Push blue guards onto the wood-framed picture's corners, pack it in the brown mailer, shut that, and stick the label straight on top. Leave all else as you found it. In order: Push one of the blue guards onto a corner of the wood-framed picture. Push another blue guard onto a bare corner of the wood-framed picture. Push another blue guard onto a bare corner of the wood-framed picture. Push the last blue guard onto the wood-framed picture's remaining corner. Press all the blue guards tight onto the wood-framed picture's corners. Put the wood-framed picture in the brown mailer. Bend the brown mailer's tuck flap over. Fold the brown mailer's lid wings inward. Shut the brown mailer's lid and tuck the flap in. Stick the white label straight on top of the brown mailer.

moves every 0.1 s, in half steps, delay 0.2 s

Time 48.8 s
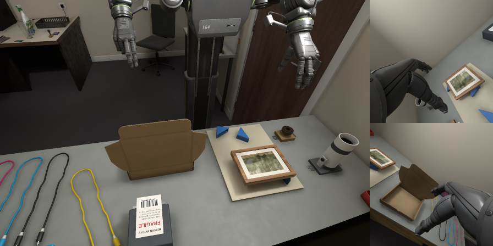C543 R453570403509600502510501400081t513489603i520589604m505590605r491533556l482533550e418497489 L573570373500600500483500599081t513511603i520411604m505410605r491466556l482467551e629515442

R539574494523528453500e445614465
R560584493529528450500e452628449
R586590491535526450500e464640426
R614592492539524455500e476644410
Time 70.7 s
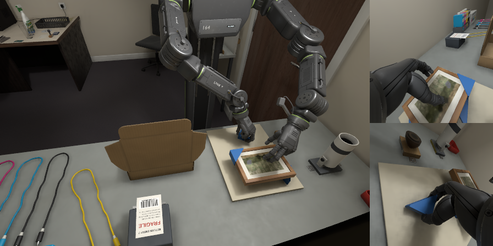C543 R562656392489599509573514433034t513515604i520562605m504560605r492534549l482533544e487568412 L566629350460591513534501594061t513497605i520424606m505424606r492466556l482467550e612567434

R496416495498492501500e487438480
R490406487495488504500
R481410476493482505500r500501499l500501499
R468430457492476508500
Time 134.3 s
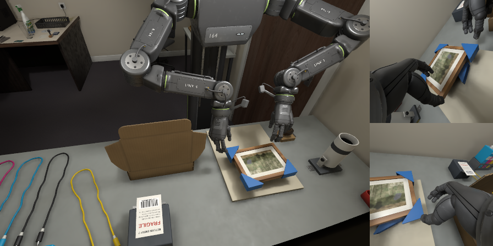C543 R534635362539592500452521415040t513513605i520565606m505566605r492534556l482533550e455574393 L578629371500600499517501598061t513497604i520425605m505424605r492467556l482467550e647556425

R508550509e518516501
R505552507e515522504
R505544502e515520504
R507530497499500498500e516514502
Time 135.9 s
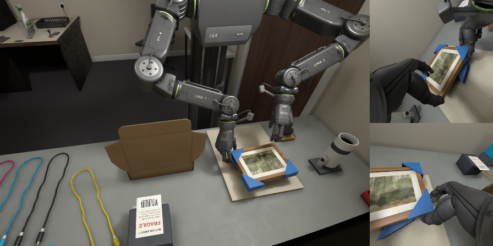C543 R541647359540592500452521415042t513512605i520567605m505567605r492534556l482533550e464578392 L578629371500600499518501598061t513497604i520425605m505424605r492467556l482467550e647556425

hold
hold
hold
hold
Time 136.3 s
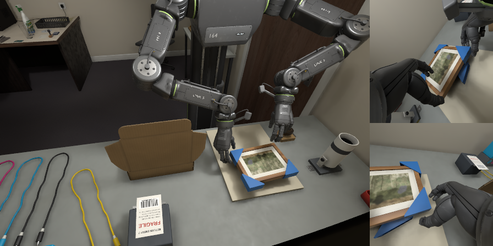C543 R539647361540592500452521415053t513506605i520572605m505572605r492534556l482533550e463578392 L578629371500600499518501598061t513497604i520425605m505424605r492467556l482467550e647556425

Lt504498501i500497500
Lt527483500i500487497m500491501r500500505l500500501
Lt544461489i501470489m500474498r498494526l500500512
Lt543442473i502463480m499462491r494460544l493482534
Lt516435461i502470481m499462484r492423529l485446531
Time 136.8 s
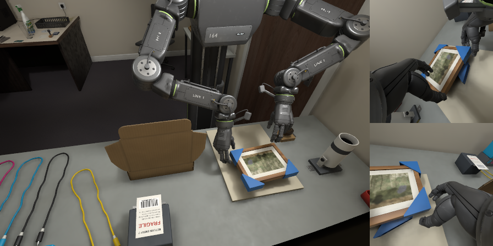C543 R539647360540592500452521415053t513506605i520572605m505572605r492534556l482533550e463578392 L578629371500600499518501598059t538484605i521411602m505414606r493467563l482468553e647556425

Lt491448466i501485489m499472483r494419502l484435512
Lt484469479i500493493m499487490r498446482l488447489
Lt490488491i500499499m499497497l496476486
Lt496501503i501505505m500522514r499502501l499493494
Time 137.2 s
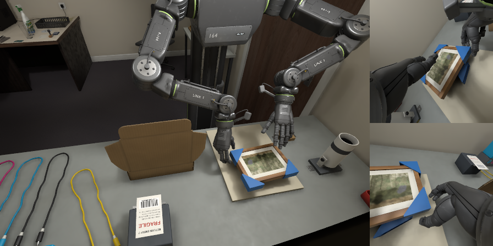C543 R539647360540592500452521415053t513506605i520572605m505572605r492534556l482533550e463578392 L578629371500600499518501598026t552417564i522382584m504374589r484384588l467407580e647556425

Lt494510512i502514512m500567513r504544517l502518511
Lt488515515i502518514m501588481r508580496l511555508
Lt481516512i501520512m501568451r508578462l515568481
Li500513507r505544447l512549461
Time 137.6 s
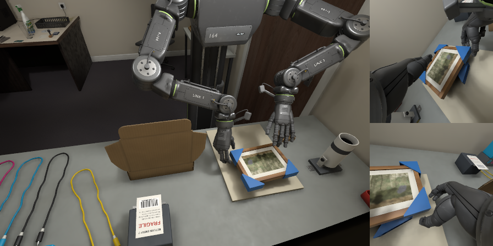C543 R539647360540592500452521415053t513506605i520572605m505572605r492534556l482533550e463578392 L578629371500600499518501598000t543422573i524393594m504437602r487425603l470420586e647556425

Lt492507503r501510463
Lt497502500i500504502m500499493l503501486
Lt499502500i500502501l501499495
R499492503t500498500i500503500m500503500 L499504507497498499500
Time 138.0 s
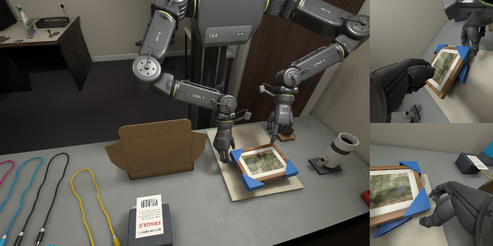C543 R539647360540592500452521415053t513506605i520572605m505572605r492534556l482533550e463578392 L578629371500600499518501598000t529433579i524406601m505467555r491469550l481469548e647556425

R499480503 L496512515l500500498
R499456503t500496500i500504500m500504500 L492530532492492497500l500500499
R499428503e488460481 L489548550488488497500
R501408502t500498500e491436469 L487564565483482496500
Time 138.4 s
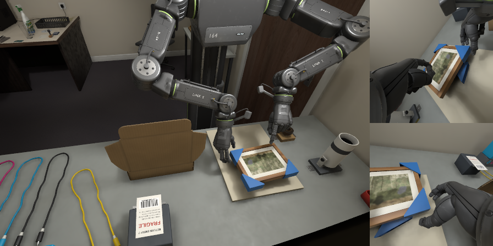C543 R539645361540592500452521415058t513504605i520575605m505575605r492534556l482533550e462577392 L578631373501600497516503599000t528434579i524407602m505466554r491469549l481469546e646559425

R501402502e495418463 L485572570482482495500e478576519
R499420503e500426470 L485574561485484496500e471572515
R501450502 L489572544488488497500e472560510
L493570523493492499500
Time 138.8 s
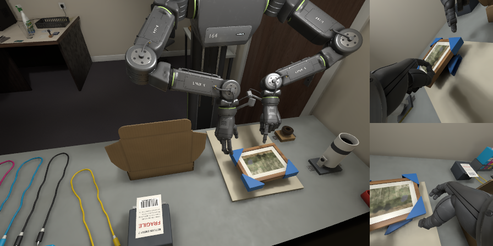C543 R539629361540592500452521415061t512503605i520576605m505576605r492534556l482533550e460565387 L576643384504599488506512599000t528434579i524407602m505466554r491469549l481469546e643571428

L494566507
L495560498
R499500503 L491550493
L486534493
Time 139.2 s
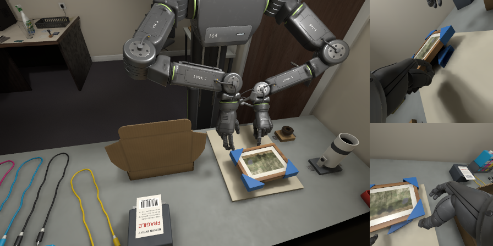C543 R539627361540592500452521415061t512503605i520576605m505576605r492534556l482533550e460563386 L574655386505599485503515599000t528434579i524407602m505466554r491469549l481469546e639579429

L480518494
L476508495e476508484
L473502499
L475500502
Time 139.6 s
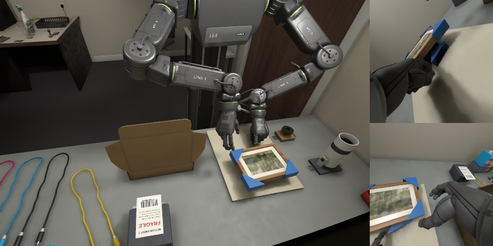C543 R539627361540592500452521415061t512503605i520576605m505576605r492534556l482533550e460563386 L572659384505599485503515599000t528434579i524407602m505466554r491469549l481469546e635582428

L475500507
L475500513
L477500517
L476498519
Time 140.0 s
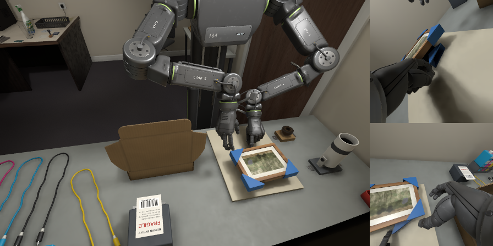C543 R539627361540592500452521415061t512503605i520576605m505576605r492534556l482533550e460563386 L567660385505599485503515599000t528434579i524407602m505466554r491469549l481469546e632584427

L478498519
L478498519
L479496518
L489484516502506499500
